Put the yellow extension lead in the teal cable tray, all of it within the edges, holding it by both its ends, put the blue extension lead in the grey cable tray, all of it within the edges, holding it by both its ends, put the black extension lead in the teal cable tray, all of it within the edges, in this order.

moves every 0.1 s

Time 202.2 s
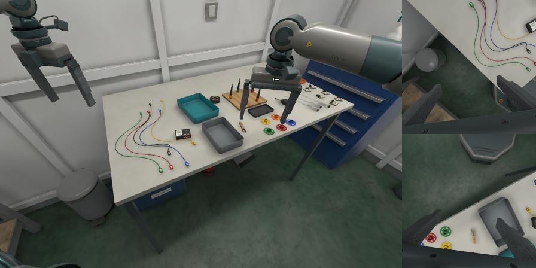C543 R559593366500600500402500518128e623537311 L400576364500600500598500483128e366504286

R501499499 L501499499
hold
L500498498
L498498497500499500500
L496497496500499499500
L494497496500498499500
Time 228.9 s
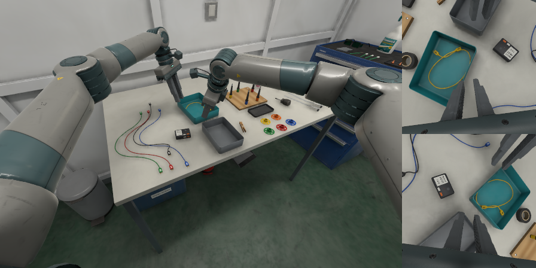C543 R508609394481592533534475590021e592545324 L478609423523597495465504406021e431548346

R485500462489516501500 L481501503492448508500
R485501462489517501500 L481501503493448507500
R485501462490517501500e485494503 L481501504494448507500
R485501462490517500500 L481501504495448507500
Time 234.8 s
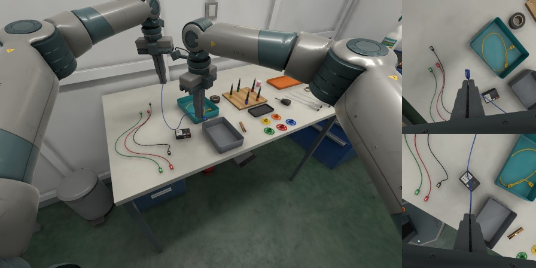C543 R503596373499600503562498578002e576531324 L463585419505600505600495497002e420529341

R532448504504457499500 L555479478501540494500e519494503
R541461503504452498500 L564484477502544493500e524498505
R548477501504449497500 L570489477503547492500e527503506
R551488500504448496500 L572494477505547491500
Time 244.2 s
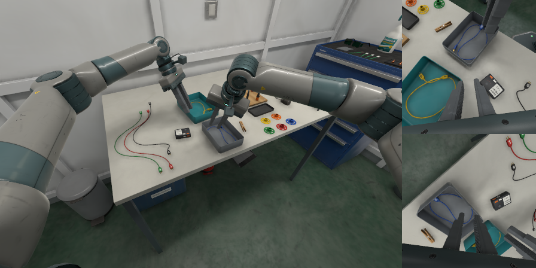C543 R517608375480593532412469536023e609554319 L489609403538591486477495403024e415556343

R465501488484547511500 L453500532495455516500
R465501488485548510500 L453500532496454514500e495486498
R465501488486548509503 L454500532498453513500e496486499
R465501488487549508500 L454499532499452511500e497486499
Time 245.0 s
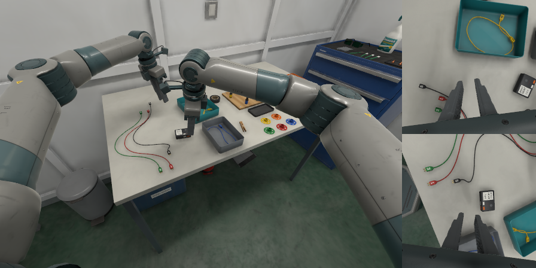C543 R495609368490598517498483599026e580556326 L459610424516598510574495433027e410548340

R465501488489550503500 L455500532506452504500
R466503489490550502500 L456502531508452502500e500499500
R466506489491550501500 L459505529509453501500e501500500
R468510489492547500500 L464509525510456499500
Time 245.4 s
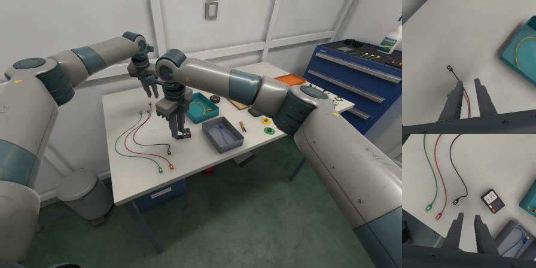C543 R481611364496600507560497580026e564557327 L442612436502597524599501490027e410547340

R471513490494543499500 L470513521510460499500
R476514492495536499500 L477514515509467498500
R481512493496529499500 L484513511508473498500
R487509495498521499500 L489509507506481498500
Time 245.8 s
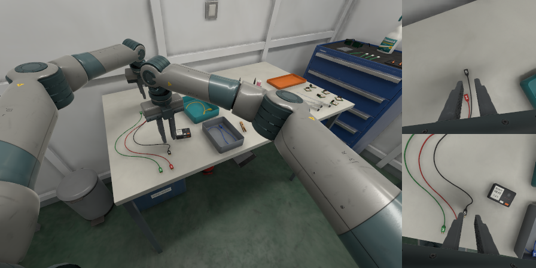C543 R474616362499600502586500552026e552559326 L434616442493595532597498525027e409549340

R492505496499514499500 L494506504505487499500
R496503497 L497502502
R499500498
hold
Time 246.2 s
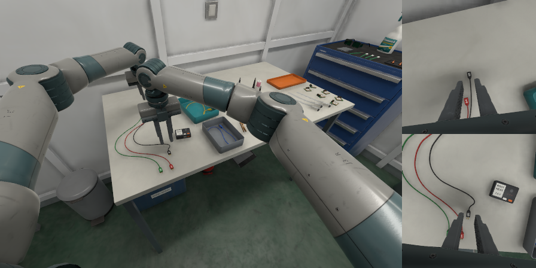C543 R472617361500600501591500541026e549560325 L432618443490593535593496536027e408551339

hold
hold
hold
L501498497
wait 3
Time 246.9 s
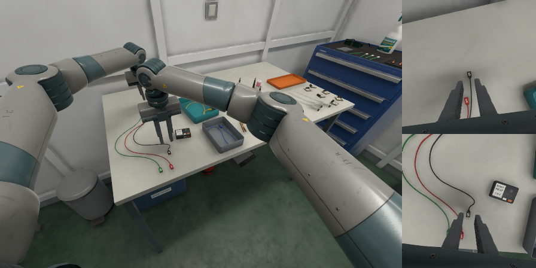C543 R472617361500600501591500541026e549560325 L432618443490593535593496536027e408551339

R501502498 L501500501
R501505498 L500503503
R501511497500498500500 L499508509
R501517497500497500500 L497513513
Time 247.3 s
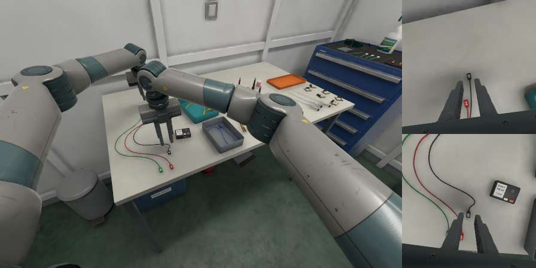C543 R472619361500600501591500541026e549561325 L432619444490593535593496536027e409552340

R502523497500496500500 L496518516
R502526497500496500500 L497521516
R502525497 L498521512
R501521498 L499519506
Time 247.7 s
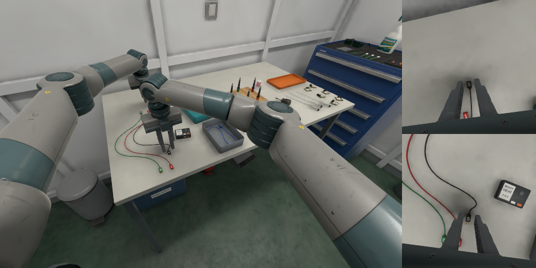C544 R472627360500600500589500545026e549565325 L431627450491593534593496536027e418557343

R501516498 L500514501
R500511498 L500510498
R500506498 L501505498
hold
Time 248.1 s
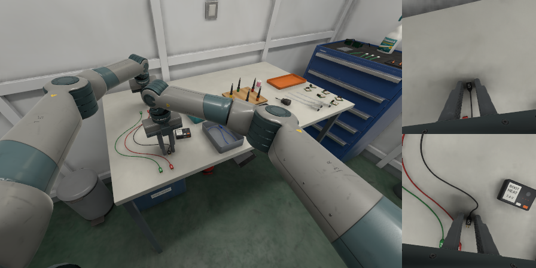C543 R472633360500600501589500545026e549568325 L430631451490593535593496536027e419559343

hold
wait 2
R501495499
R502490501
R504486509501503501500
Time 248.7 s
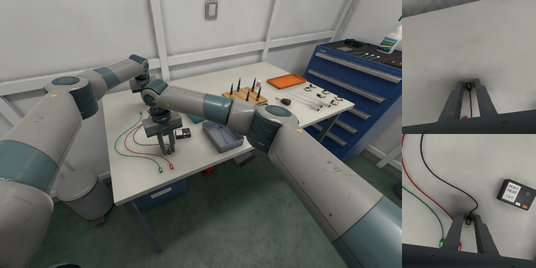C543 R472632360500600501589500545026e549568325 L430632451490593535593496536027e419560344

R507486519501505501500
R510488530502509501500
R512491537503510501500
R513493540503512501500
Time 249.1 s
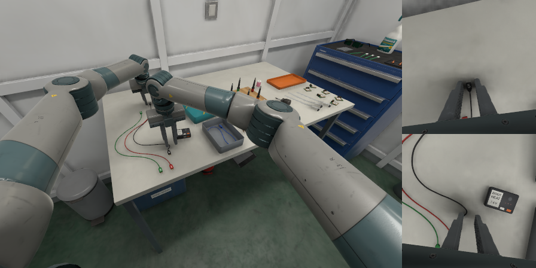C543 R474628369499600502593500538026e549564325 L430632451490593535593496536027e419560344

R513495539503511501500
R510502531503509501500
R507511521503506501500
R504515510
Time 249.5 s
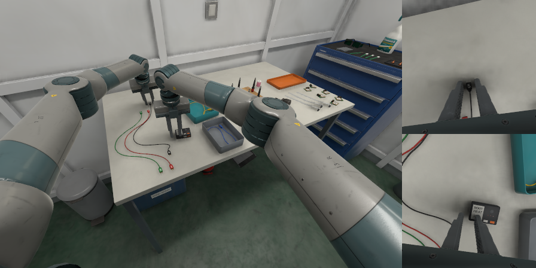C543 R477628381498600505596500527026e545563325 L430631451490593535593496536027e419560344

R503518503
hold
R502518502500500500503
R502518502499500501503 L501502501
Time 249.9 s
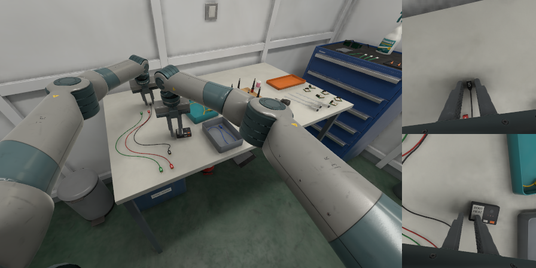C543 R477628383499600506596499526025e544563326 L430631452490593535593496536027e420560345

R503518502
hold
hold
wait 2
R503515502
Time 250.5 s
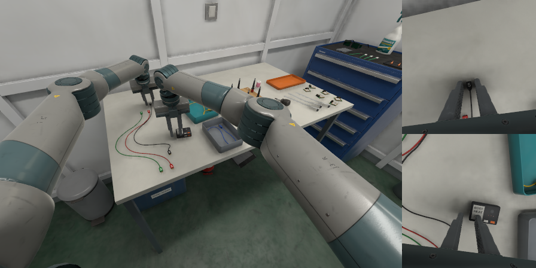C543 R477628383500600505596499526027e543563325 L430631452490593535593496536027e421560346

R503510502
R503500502
R503490501
R499480491500498502500
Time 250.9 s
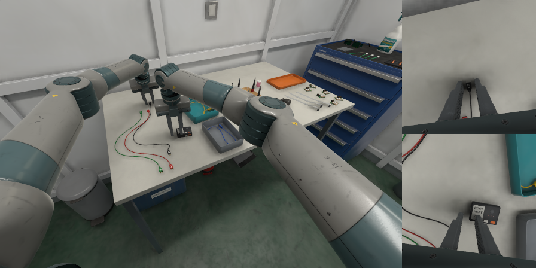C543 R478626382499600505597499526028e544562324 L430631451490593535593496536027e420560344

R496473482500496501500
R492481470499493500500
R489494461498490499500
R488504456497488499500 L501498498
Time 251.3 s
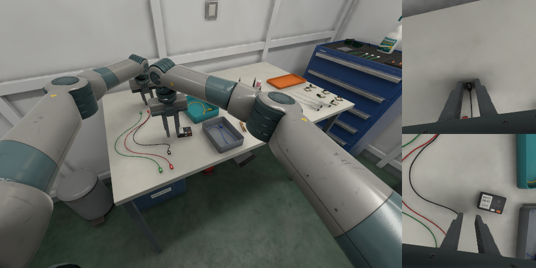C543 R475621373499600504594499534028e548559325 L430632451490593535593496536027e419560344

R488508456497488499500
R490513463497490499500
R493517472497493499500
R497521484498496500500
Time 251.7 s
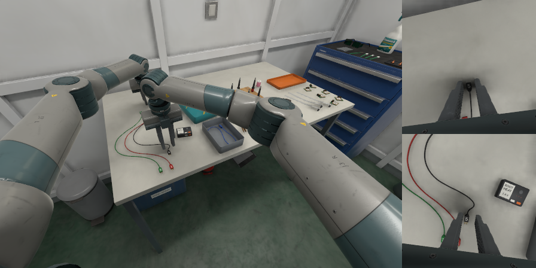C543 R472626361500600501590499545028e549563325 L430631451490593535593496536027e420560344

R499521492
R500517497 L501499497
R501513498
hold
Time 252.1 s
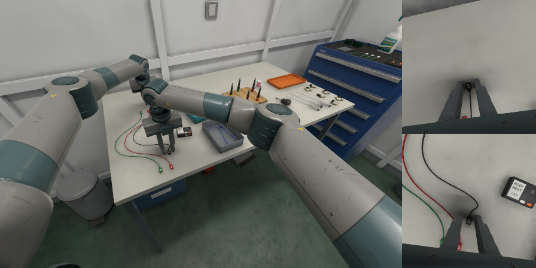C543 R472632360500600500589500545028e550567325 L431632451490593535593496536027e419560343

R501503499
hold
hold
hold
R501499498500500500472 L500498498500500500473
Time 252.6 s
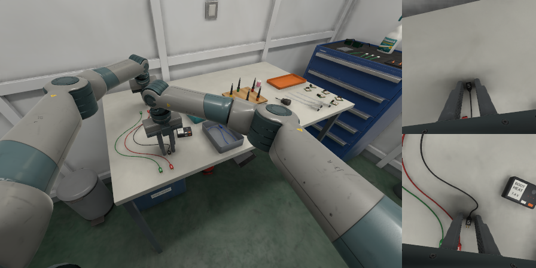C543 R472633360500600500589500545028e550567325 L430632451490593535593496536027e419560343

hold
hold
R501499499 L501499498
R501498499 L502498498
R501495501501499500500 L502495497500502500500
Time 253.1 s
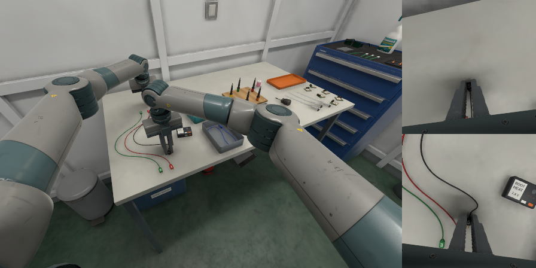C543 R472633360500600500589500545011e550567325 L430632451490593535593496536011e420560344

R500490502 L503490495499504501500
R501481505501497501500 L505481492498508502500e500488499
R501472508502496501500e496488501 L507471490497512503500
R502460513503494501500 L510460486496518504500
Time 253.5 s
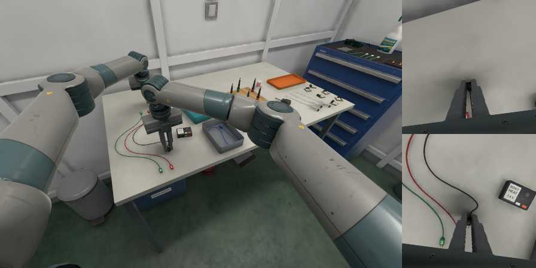C544 R472628362499600501588500548011e550565325 L432627450492594534596498528011e418556343

R501451516504492502500 L512452483495522504500
R501442519504491502500 L515444481495526505500
R501438520504490502500 L515439480495528505500
R501437521505490501500 L516437480495530505500e502468498
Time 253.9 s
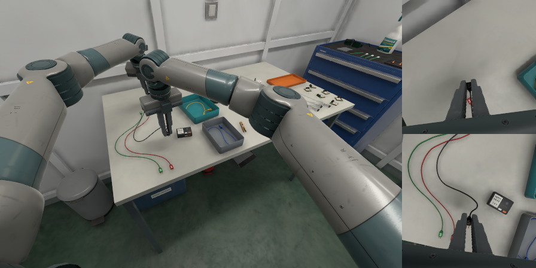C544 R472610368497600505583500556011e549554325 L436610444496595531600505500011e413547341

R502436522505490501500 L518437480495531505500e507468499
R504438524506489502500 L520439479495535505500e511469501
R508440527507487502500 L524442478495539505500e515473502
R513448530508485502500 L528449479495544505500e519478502
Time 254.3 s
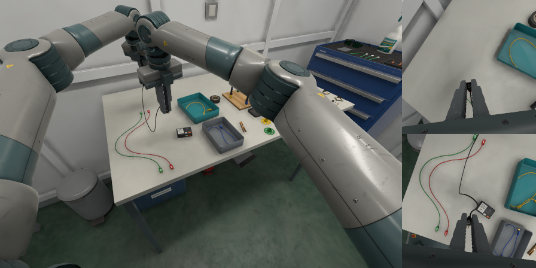C543 R473589377494599511574497567011e547541324 L442589438502597526591509461011e414536340

R518457532508485501500 L531459480495547505500e524481503
R522470532509484501500 L533471482497549504500
R525480533509484501500 L535482484498549503500
R527489532509484501500 L535489485499550502500
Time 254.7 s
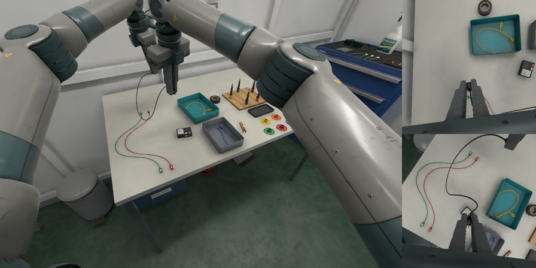C543 R478578387490598518563492578011e550534324 L452579433509598519561510422011e419531341

R528492532509485500500 L536493486500550501500
R528494531510485500500 L536495486501550501500
R528495531510485500500 L536495485502549499500
R528495531510484500500 L536495485503549498500e525502505
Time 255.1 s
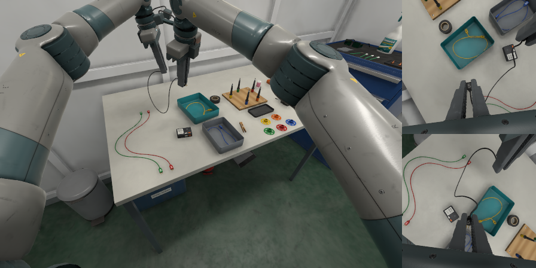C544 R487576400485595527545483587011e557534325 L465576429517598511500511401011e426531343

R529495531510485499500 L536495486504549497500e527500505
R528495531510485499500 L536495486505550496500
R528495531510485498500 L536495486506549495500
R528495531510485498500 L536496485507549494500
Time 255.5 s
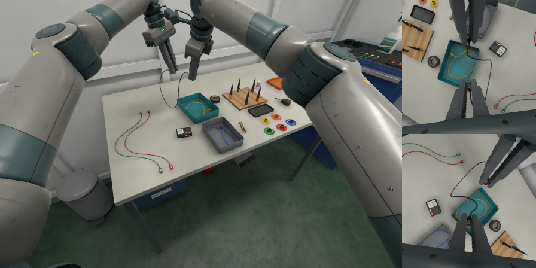C543 R496574412480592534529472592011e563535325 L477575425526597503446517417011e433531344

R528495531511485498500 L536496486508549493500
R528494531511486498500 L536495486509548493500
R528494530511486497500 L536495486510547492500
R527494528511487497500 L534496486510544491500
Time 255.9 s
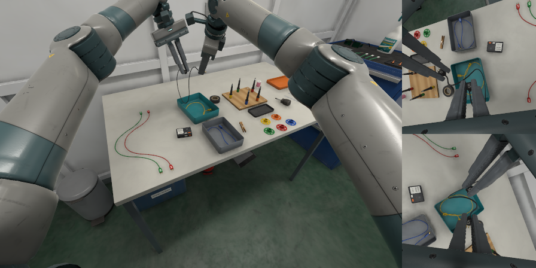C544 R505573423476588541512461591011e566536325 L489574421533594496412529461011e440533345

R524495526510488497500 L530496486510541491500
R520496522509491497500 L525497488509534492500
R516496517507493498500 L521497490507527493500
R512497511505495498500 L514497492505519495500
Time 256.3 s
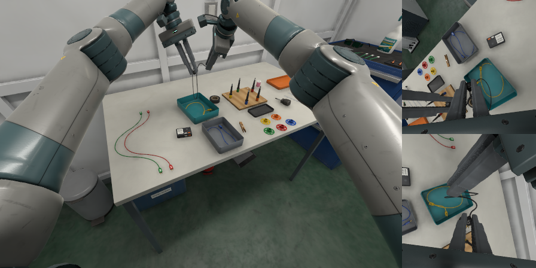C544 R512572432473584547499451587011e567536325 L498573418539592490408540504011e446534346

R509497506503496499500 L510497493504512497500
R505498502502498500500 L506498495502506499500
L503499496501503499500
hold
